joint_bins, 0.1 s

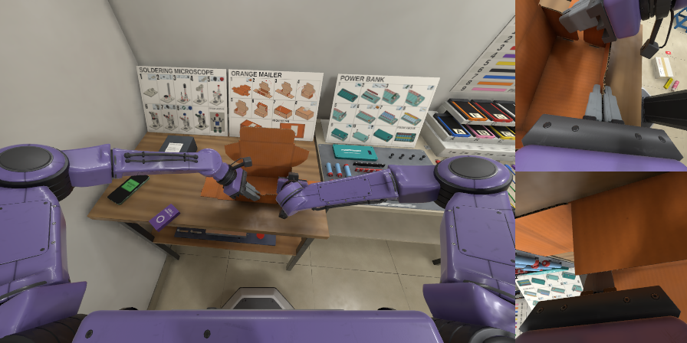R joints 95 36 60 120 -124 -95 141, 531 -126 875, 77 -14 -62, 17 99 -1, 2. L joints 103 35 56 102 -30 -40 128, 463 9 870, -9 -66 -74, -100 7 6, 7. Torso joints 727. Base. Head 0 52. Camera 125 0 1436, 62 0 -78, 0 -100 0

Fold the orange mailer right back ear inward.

127 127 127 129 124 125 132 0 128 128 128 128 128 128 128 1 128 128 128 128 128 128
